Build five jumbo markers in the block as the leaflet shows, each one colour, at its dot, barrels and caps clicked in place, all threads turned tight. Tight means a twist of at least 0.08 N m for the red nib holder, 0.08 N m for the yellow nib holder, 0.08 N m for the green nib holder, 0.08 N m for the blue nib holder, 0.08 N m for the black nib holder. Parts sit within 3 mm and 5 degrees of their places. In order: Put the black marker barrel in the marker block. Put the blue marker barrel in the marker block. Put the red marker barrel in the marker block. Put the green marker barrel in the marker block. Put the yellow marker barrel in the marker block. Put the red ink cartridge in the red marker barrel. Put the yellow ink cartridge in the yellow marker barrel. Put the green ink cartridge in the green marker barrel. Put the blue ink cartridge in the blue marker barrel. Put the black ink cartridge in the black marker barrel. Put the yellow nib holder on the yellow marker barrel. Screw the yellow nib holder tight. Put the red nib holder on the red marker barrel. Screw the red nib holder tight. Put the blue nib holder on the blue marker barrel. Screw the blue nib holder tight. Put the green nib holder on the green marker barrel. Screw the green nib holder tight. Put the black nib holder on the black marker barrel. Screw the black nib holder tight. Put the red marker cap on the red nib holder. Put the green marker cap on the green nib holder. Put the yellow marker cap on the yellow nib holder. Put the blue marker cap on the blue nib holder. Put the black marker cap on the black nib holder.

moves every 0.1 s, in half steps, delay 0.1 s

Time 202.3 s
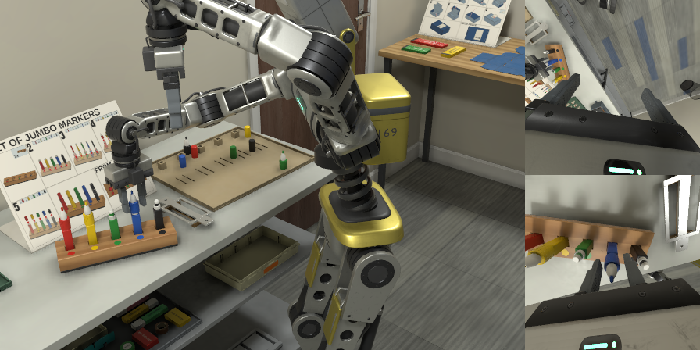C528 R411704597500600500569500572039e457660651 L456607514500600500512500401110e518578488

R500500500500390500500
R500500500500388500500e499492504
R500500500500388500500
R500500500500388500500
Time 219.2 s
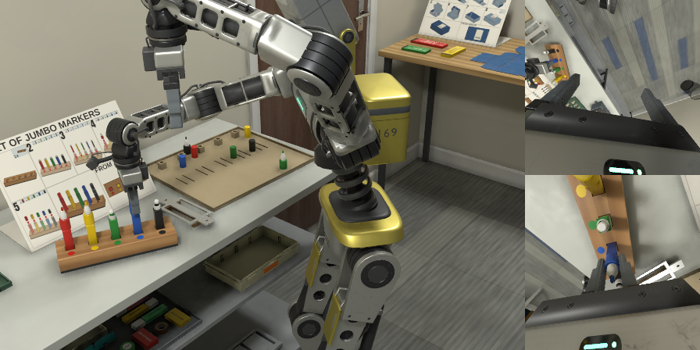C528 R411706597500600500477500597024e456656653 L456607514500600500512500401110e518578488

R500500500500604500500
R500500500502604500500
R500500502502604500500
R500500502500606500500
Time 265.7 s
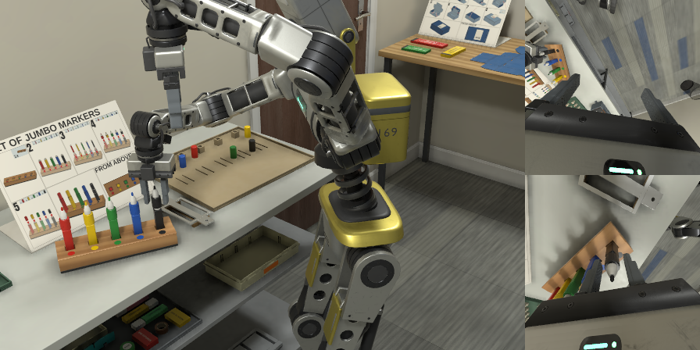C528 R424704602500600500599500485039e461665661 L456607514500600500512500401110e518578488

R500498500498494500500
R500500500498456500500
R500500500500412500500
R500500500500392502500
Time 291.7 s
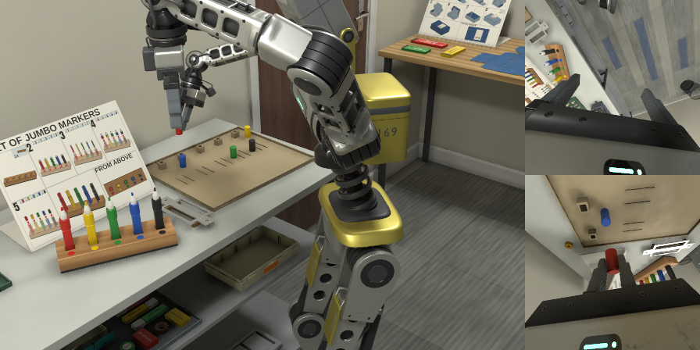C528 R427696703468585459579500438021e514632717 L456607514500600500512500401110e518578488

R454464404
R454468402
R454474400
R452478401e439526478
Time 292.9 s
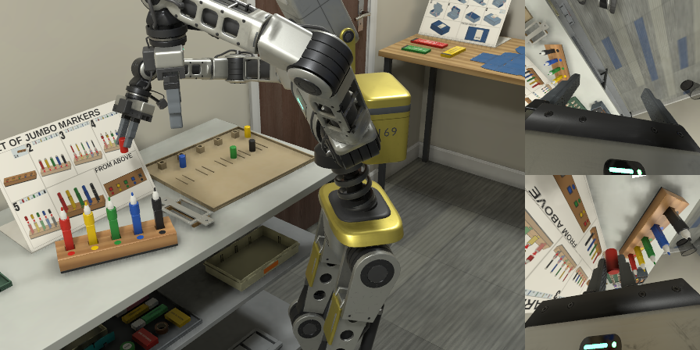C528 R397681640467585459578500437021e477648697 L456607514500600500512500401110e518578488

R451494399
R453494398
R453496398
R451498399500502502500
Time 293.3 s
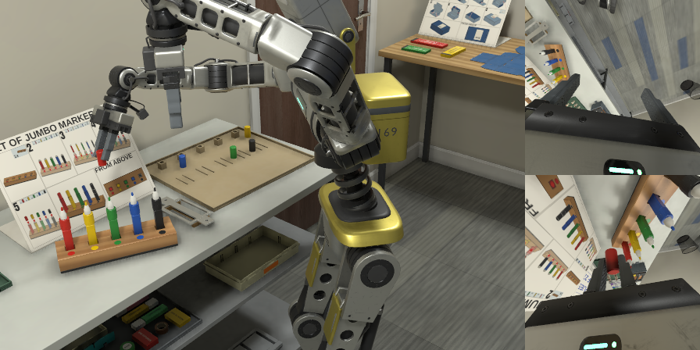C528 R386679618467585459578499437021e463648680 L456607514500600500512500401110e518578488

R451502399
R452504401
R455508406
R456512412
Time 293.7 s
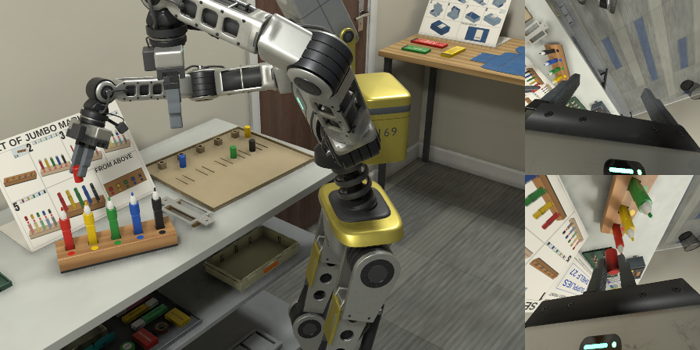C528 R376679596467585459577500436021e454645657 L456607514500600500512500401110e518578488

R468520434
R480526460
R488522484
hold
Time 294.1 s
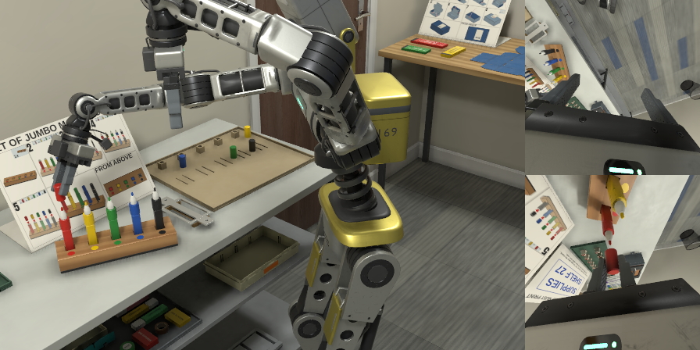C528 R369683582466585460577500436021e453641636 L456607514500600500512500401110e518578488

hold
hold
R502508501
R503518503
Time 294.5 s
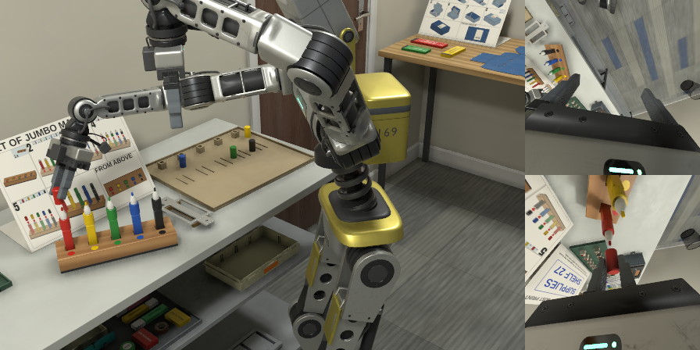C528 R369684581466585459577500436021e453641634 L456607514500600500512500401110e518578488

R501522504500500498500
R500522500
R501524498
R500530500
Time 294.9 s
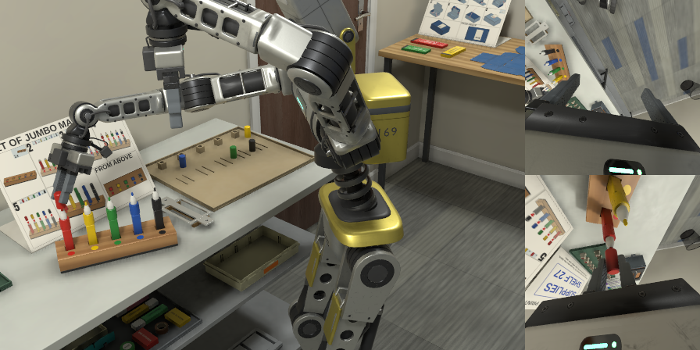C528 R369688581467585459577499436021e453643634 L456607514500600500512500401110e518578488

R499530502
R500530500
R501526498
R500520500
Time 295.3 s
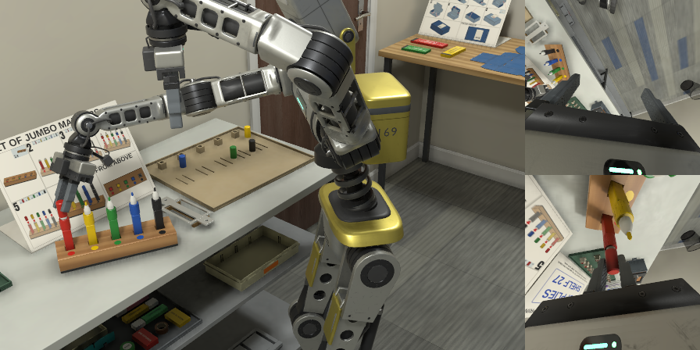C528 R369695581467585459577499436021e454645633 L456607514500600500512500401110e518578488

R500520502
R500526502
hold
R503524503503502497500
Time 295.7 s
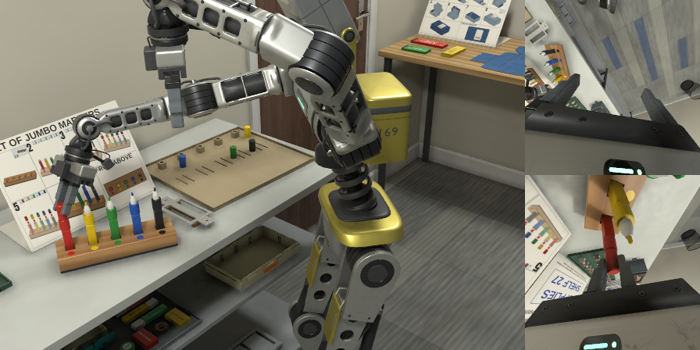C528 R369696581466584458577500436021e454646632 L457607514500600500512500401110e518578488

hold
hold
R501512504
R501504504501500498516
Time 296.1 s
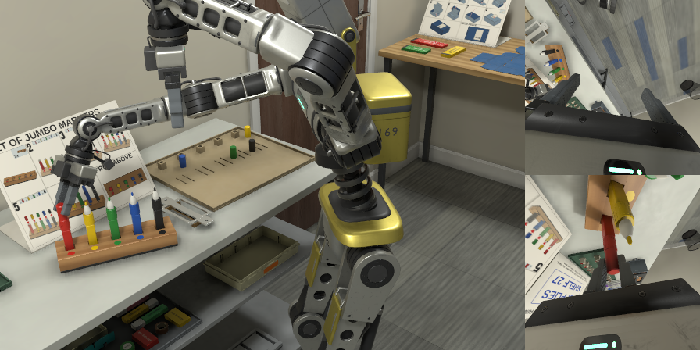C528 R369696581465584459577500436021e454646632 L457607514500600500512500401110e518578488

R500502502501500498500
hold
R501496498
R502494501
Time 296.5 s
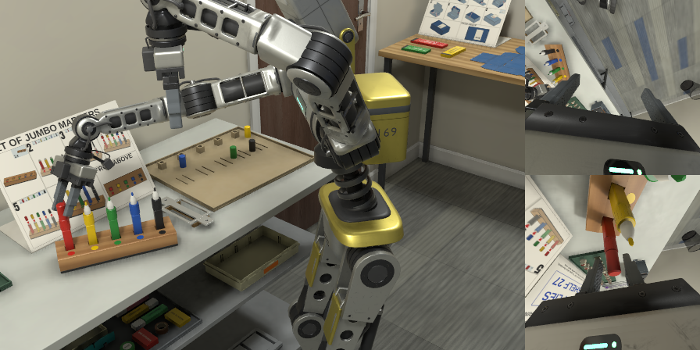C528 R369696581467585460577500436037e454646632 L456607514500600500512500401110e518578488

R508476515
R518460531
R525464562502498500500
R532482589506494499503
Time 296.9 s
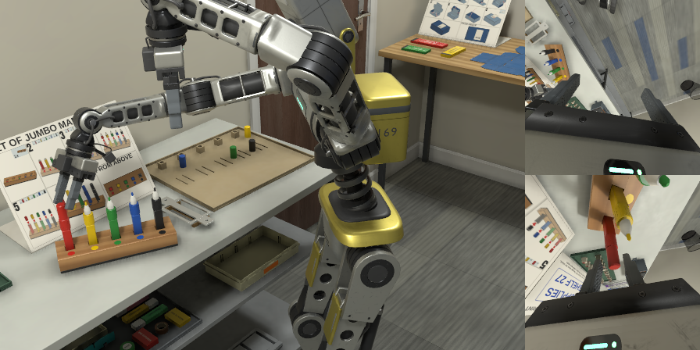C528 R371691584466585460577500436037e453647641 L456607514500600500512500401110e518578488

R537496604510492498500
R540500606509492496500
R544506605511490495500
R547508604511488495500
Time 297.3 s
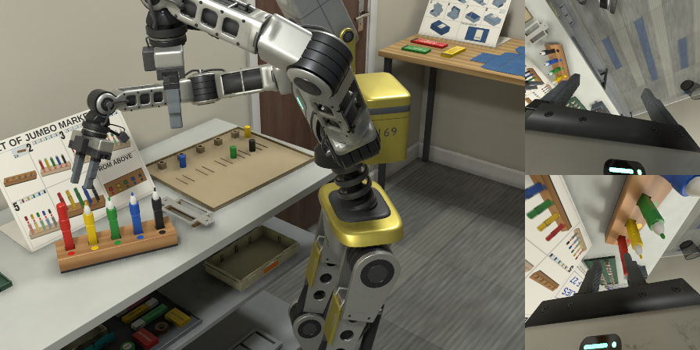C528 R378689605469588463579503439040e456649663 L456607514500600500512500401110e518578488

R551510603511490495500
R553510600511490495500
R554512598513488495500
R556512598513488495500
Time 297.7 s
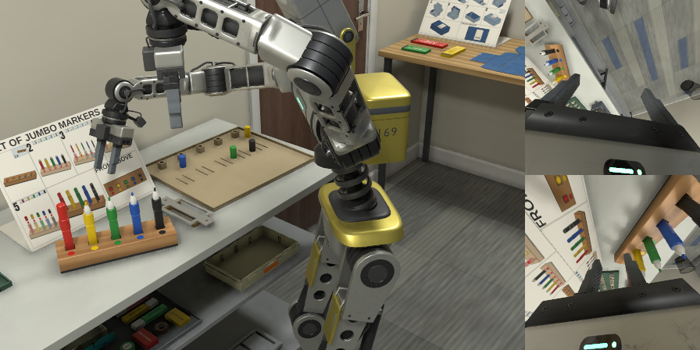C528 R389690626474591469584506446040e464650681 L456607514500600500512500401110e518578488

R558512595511490495500
R562514594511490495500
R563512592511490493500
R565512591511488493500
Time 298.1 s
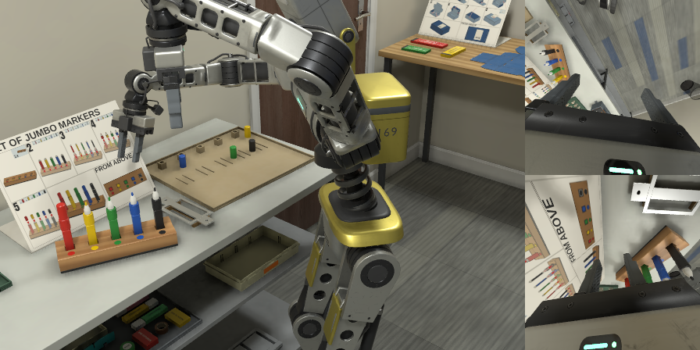C528 R401693647479595475588508453040e476649696 L456607514500600500512500401110e518578488

R567514591511488493500
R568514589511490495500
R570514586509490496500
R570514586509488494500
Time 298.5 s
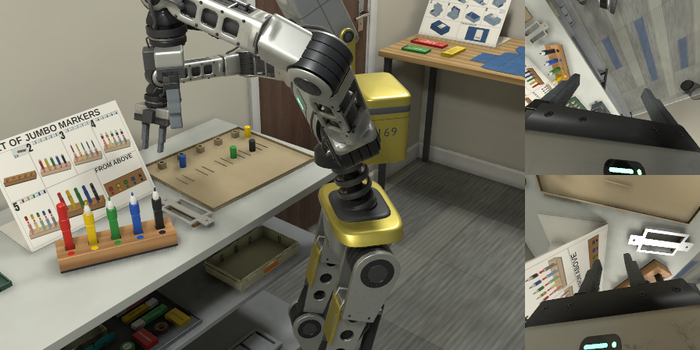C528 R416696666484597482592508461040e490645707 L456607514500600500512500401110e518578488

R572514586511488493500
R573516583511490493500
R577516580511490493500
R579516580511490493500
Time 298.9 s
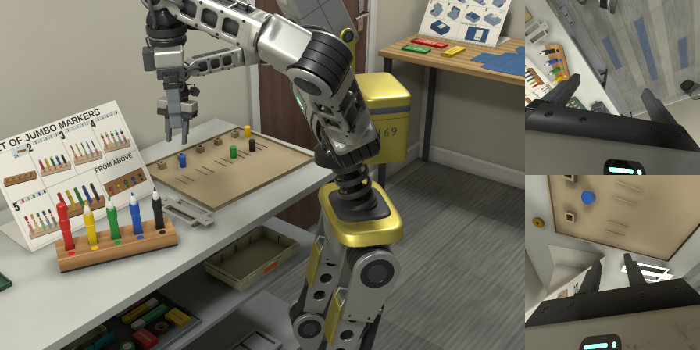C528 R431699685489599488595507469040e505638715 L456607514500600500512500401110e518578488

R578516578508488492500
R578518578508488492500
R582520575509490494500e563462504
R583520573509490494500
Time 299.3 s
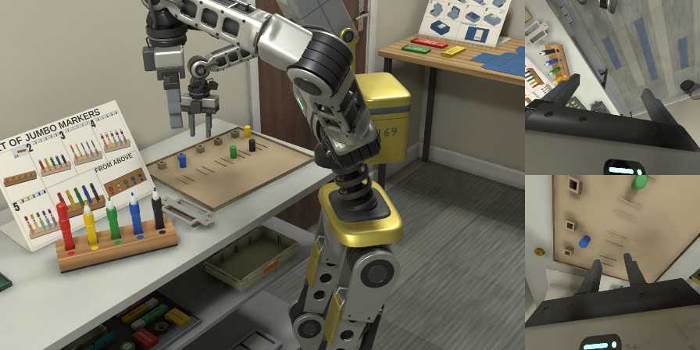C528 R448703701495600494597503478040e519629718 L456607514500600500512500401110e518578488

R580522569507490494500
R575528562507492494500
R554530547
R535528527501498498500
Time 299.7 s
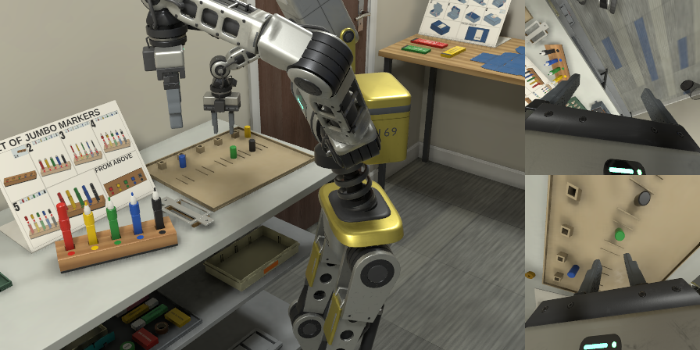C528 R465708716499600499599501485040e531621717 L456607514500600500512500401110e518578488

R515518513
hold
R500500500
hold
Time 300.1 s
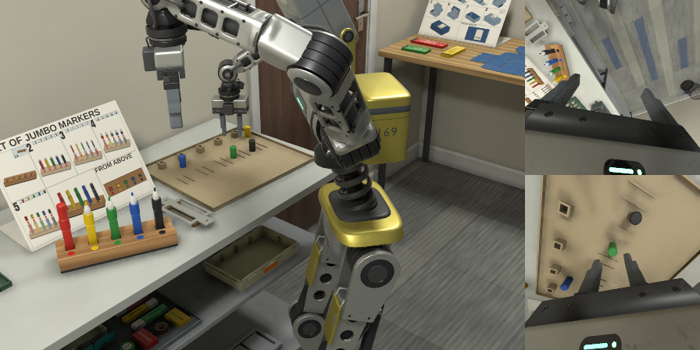C528 R470712720500600500599500486040e532620717 L456607514500600500512500401110e518578488

R500502500
R500518500
R500538500
R500550498
R500550498
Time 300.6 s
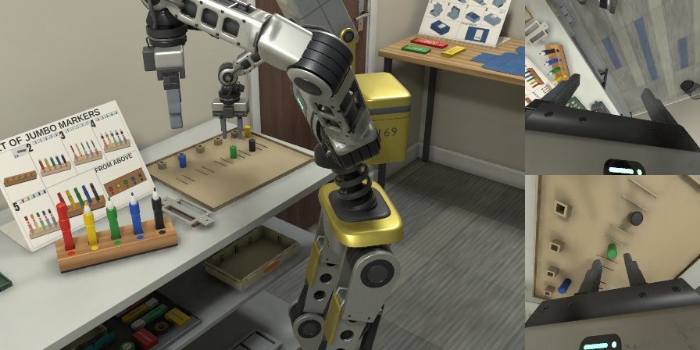C528 R470716720500600500599500486040e530621717 L456607514500600500512500401110e518578488

R500544500
R500538500
R498528500
R500520500
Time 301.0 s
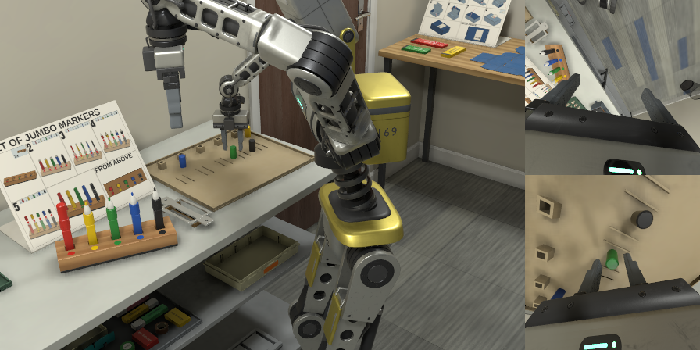C528 R470725720500600500599500486040e526625718 L456607514500600500512500401110e518578488

hold
R500502500
hold
R498500500500500502460
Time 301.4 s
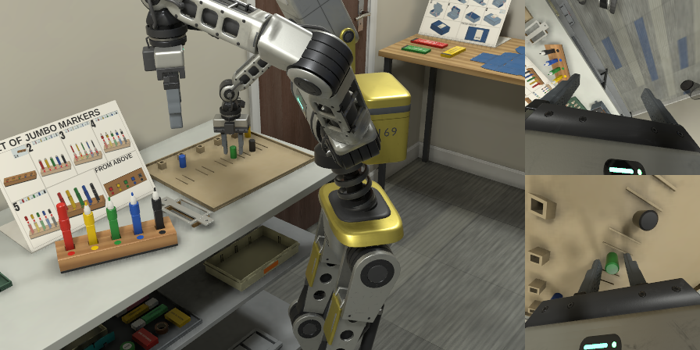C528 R470728720500600500599500486040e524626718 L456607514500600500512500401110e518578488

hold
hold
hold
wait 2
R497476495
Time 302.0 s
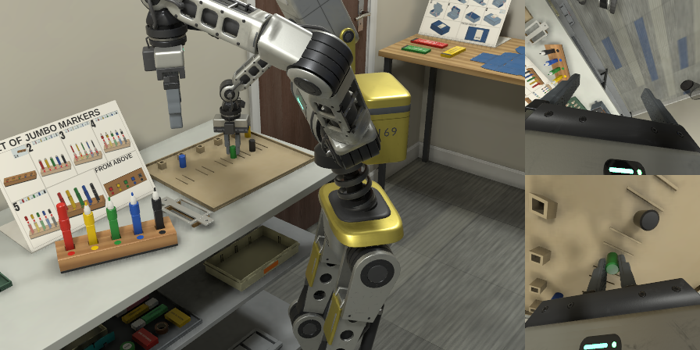C528 R470728720499600500599501486021e525626718 L456607514500600500512500401110e518578488

R492452483
R478444458
R461450433
R451456417500500498500
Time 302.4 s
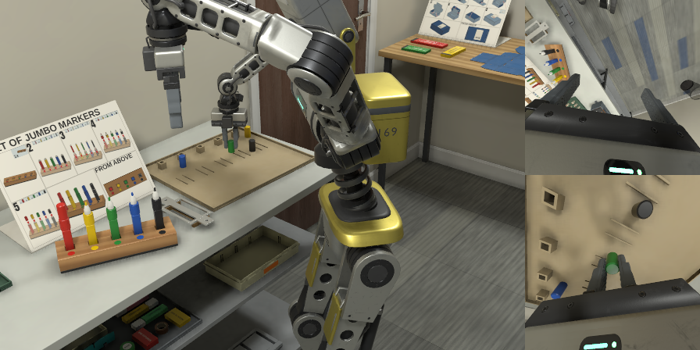C528 R467720716499600500599501486021e527624717 L456607514500600500512500401110e518578488

R450460413
R450464413500502500500
R450466411
R450466411
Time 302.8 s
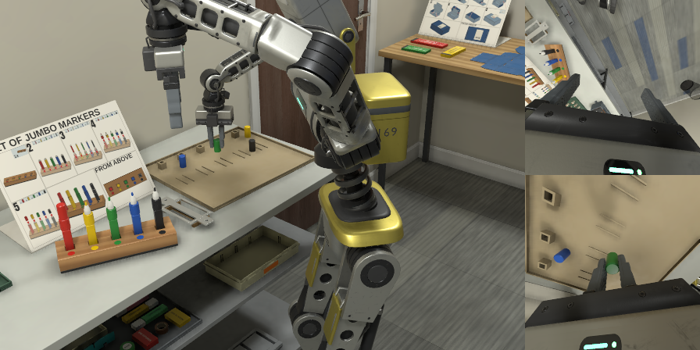C528 R457711698500600500599500485021e521628718 L456607514500600500512500401110e518578488

R450468411
R448470412
R448470410
R450470409e416536467
